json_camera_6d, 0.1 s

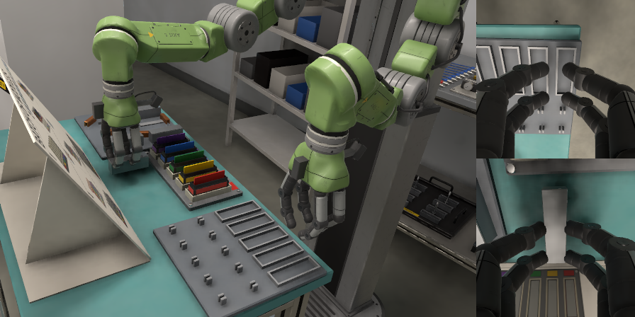R -251 -2 946, -10 86 51, 53 47 -70, 16, tips 18 -16 145, 18 16 146, -18 16 146, -18 -16 146. L 112 108 720, -10 86 51, 52 48 -71, 13, tips 19 14 146, 18 -15 146, -18 -15 146, -18 15 146. Base. Camera 542, 10 -86 -51
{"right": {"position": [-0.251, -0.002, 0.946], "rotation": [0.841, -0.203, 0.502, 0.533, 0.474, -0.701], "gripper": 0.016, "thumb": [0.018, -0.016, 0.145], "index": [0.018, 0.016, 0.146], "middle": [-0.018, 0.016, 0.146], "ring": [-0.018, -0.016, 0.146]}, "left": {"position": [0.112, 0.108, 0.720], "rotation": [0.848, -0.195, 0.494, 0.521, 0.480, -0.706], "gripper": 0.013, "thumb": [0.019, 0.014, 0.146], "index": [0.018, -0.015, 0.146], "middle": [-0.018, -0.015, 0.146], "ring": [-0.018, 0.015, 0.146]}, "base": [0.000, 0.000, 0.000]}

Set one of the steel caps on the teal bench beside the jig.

{"right": {"position": [-0.252, 0.005, 0.949], "rotation": [0.840, -0.203, 0.503, 0.534, 0.474, -0.700], "gripper": 0.001, "thumb": [0.018, 0.014, 0.128], "index": [0.018, -0.026, 0.117], "middle": [-0.018, -0.026, 0.117], "ring": [-0.018, 0.027, 0.117]}, "left": {"position": [0.112, 0.108, 0.720], "rotation": [0.848, -0.195, 0.494, 0.521, 0.480, -0.706], "gripper": 0.013, "thumb": [0.019, 0.014, 0.146], "index": [0.018, -0.015, 0.146], "middle": [-0.018, -0.015, 0.146], "ring": [-0.018, 0.015, 0.146]}, "base": [0.000, 0.000, 0.000]}
